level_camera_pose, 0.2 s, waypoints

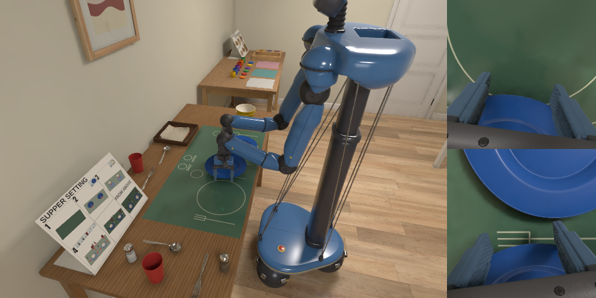R 17 902 1303, 2 99 12, 100 -1 -8, 77. L -4 902 1053, -1 99 -12, -100 0 9, 76. Base. Camera 1719, 0 56 83, 100 1 0
R504725576502599512600499492077 L499726513499599488400500509076 B500500500

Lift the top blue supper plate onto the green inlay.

R503725571501600510600500492076 L498725512499600490400500508075
